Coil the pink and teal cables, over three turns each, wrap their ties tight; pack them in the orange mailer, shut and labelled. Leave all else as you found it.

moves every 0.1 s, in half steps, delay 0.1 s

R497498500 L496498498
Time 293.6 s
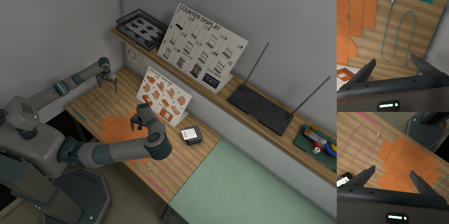C555 R494821428500600500406500533128e512714354 L422838529500600500406500533128e351801494

R497492500 L496494498
R498480497e501484504 L497480500e504480499
R498462497e501466504 L499462498e504462499
R498444497e500450503 L499442498e504444499
R496436498e500446503 L498438497e506440501
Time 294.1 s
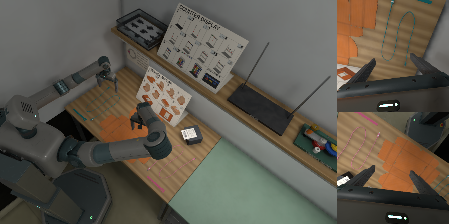C555 R494818428500600500406500533128e512712354 L422835529500600500406500533128e351799494

R497438500e500448503 L496440498e504442499
R497444500e501450504 L496444498e504446499
R499448498e502452506 L497448500e504446499
R499450498e502450506 L499448498e504446499
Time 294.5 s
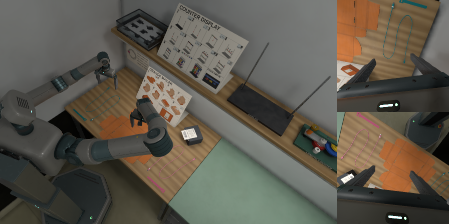C555 R494808428500600500406500533128e511703354 L422825529500600500406500533128e351789494

R498456497e503454510 L498456497e503450498
R496472498e504466512 L498470497e503466498
L496488498e503482498
hold
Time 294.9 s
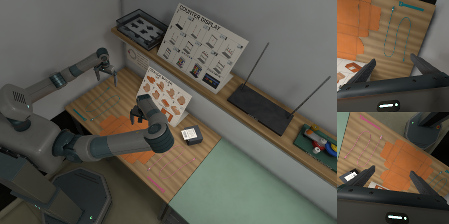C555 R494801428500600500406500533128e512694354 L422817529500600500406500533128e351781494

hold
hold
hold
hold
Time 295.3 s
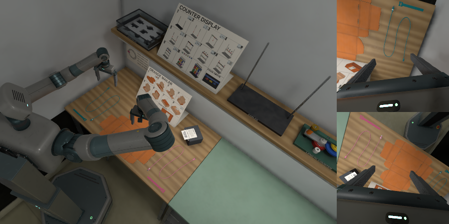C555 R494801428500600500406500533128e512694355 L422818529500600500406500533128e351781493

B500496496
B499487489
B498475480
B496463472
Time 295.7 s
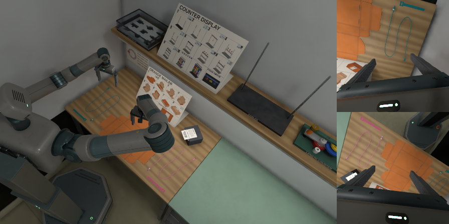C555 R495800426500600500406500534128e514694352 L425818528500600499406500534128e354781493

B495454464
B494447458
B493443454
B493441452
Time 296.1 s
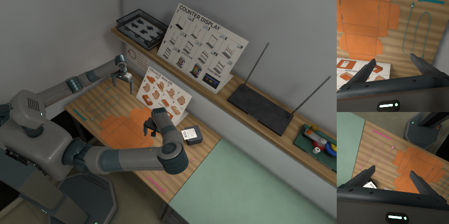C555 R518801404500600500410500543128e528694328 L458817512500600500410500543128e383781484

B493441452
B493443454
B493448458
B495455463
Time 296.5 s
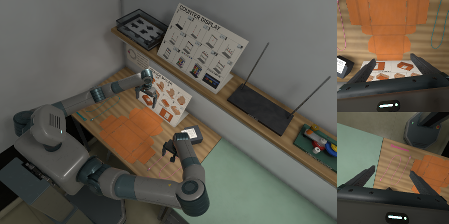C555 R544801369500600500417500555128e543694293 L499817485499600500417500555128e421781468

B496463470
B497473478
B499485488
hold
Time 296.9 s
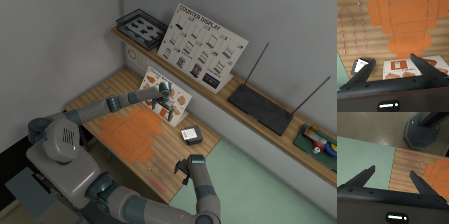C555 R558801345500600501422499563128e550693270 L524817464499600500422499563128e445781454

hold
hold
hold
hold
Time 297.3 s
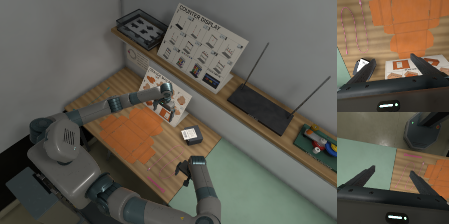C555 R558800344500600500422500563128e551693268 L525818464500600500422500563128e446781454

hold
hold
hold
hold
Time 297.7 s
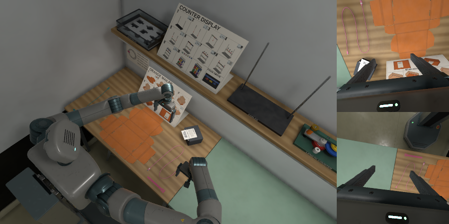C555 R559801343500600500423500563128e551694267 L526817462499600500423500563128e447781453

hold
hold
hold
hold
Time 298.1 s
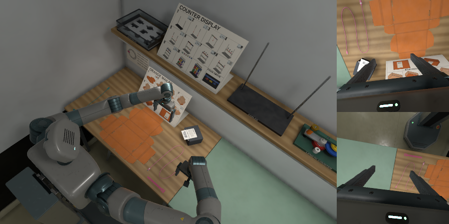C555 R559801343500600500422500563128e551694268 L526817463500600500423500563128e447781453

hold
L496498501
R498498497503500500500
R501498494
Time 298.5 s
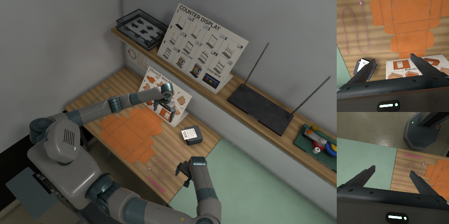C555 R559801343500600500423500563128e551694268 L526817463500600500423500563128e447781453

R501500492504500502500
R503500490506500501500
R503500490506500501500
R503500490508500501500
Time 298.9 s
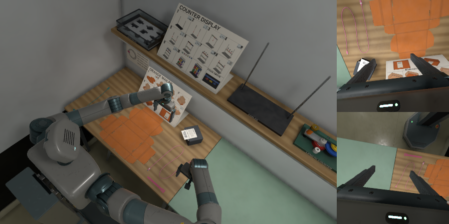C555 R560801342499600503423497563128e550696264 L526817463500600500423500563128e447781453

R503502490508500501500
R501506492510500503500
R501508492511498504500
R499510493514498505500
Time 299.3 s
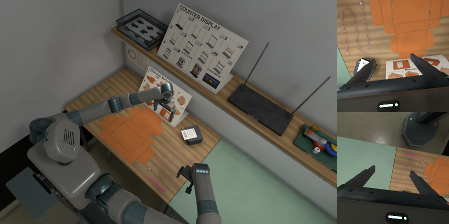C555 R561802341498600508423493563128e550701258 L526817463500600500423500563128e447781453

R498510494514498505500
R494514499514496505500
R492516503514494505500e503558465
R489518509516492505500e503568462
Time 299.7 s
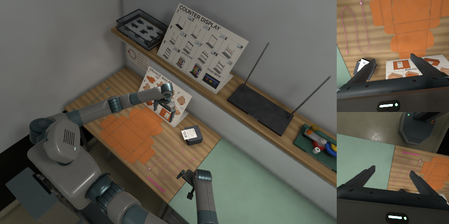C555 R561804340494598517422485560128e549709250 L526817463500600500423500563128e447781453

R487520513519492505500e504578466
R483520521519490505500e508582471
R479522529519486505500e512590480
R475522537521484507500e513592485
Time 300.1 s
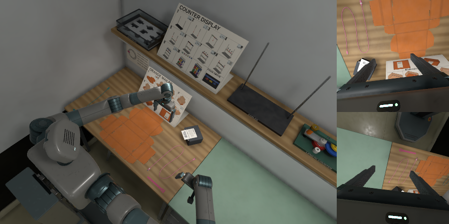C555 R559808343490596527419476554128e549720244 L526817463500600500423500563128e447781453

R472522545522482506500e515598493
R467520551522480506500e518602504
R461520561522478503500e521602511
R459516568522476503500
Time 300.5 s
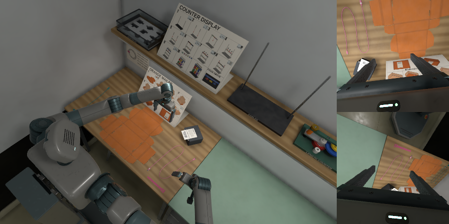C555 R555812351483591538415467541128e551736242 L526817463500600500423500563128e447781453

R455514573522476503500e527596535
R452510578521474504500e529590543
R450508579520474502500e530582558
R447506579517472502500e532576567
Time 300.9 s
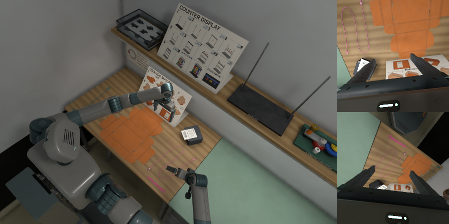C555 R547815363475585546411461523128e555752247 L526817463500600500423500563128e447781453

R446504577512474503500e532568574
R447502575510476503500e531560579
R448502573506476501500e534544585
R450502569501478502500e533536591
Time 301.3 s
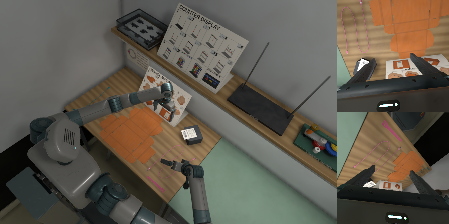C555 R539816377466581548409459506128e561763258 L526817463500600500423500563128e447781453

R452502565497478500500e533522598
R454500561496478498500e530514601
R457500556494478495500e529502602
R459496552492478493500e526494602
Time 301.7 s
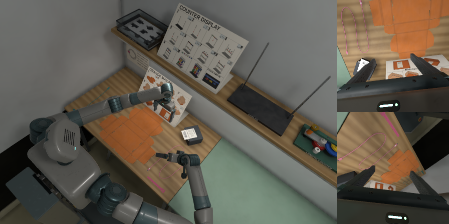C555 R531817389460582542409459494128e567768274 L526817463500600500423500563128e447781453

R463496550491478492500e523486604
R464494545490480490500e519480602
R469492542490480487500e516468599
R474490538488480484500e513462599
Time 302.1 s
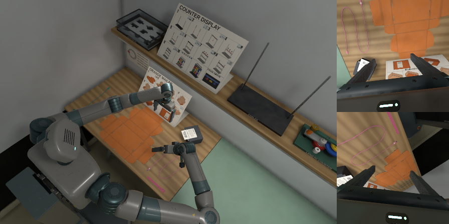C555 R525816397460586532409463485128e571766291 L526817463500600500423500563128e447781453

R479488534488482481500e509454597
R483488531488482481500e506450589
R491486527488484481500e503444582
R496486524490486480500e499444574
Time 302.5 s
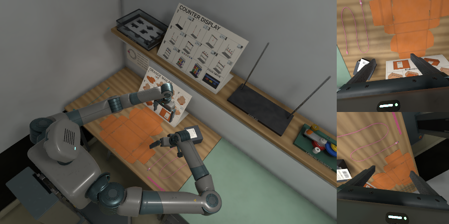C555 R522815403466592521407471477128e573759307 L526817463500600500423500563128e447781453

R499484521488488479500e497442574 Le502496499
R502484519488488479500e493444569 Le502496499
R504482518488488479500e490440566
R507482515490490477500e488444560
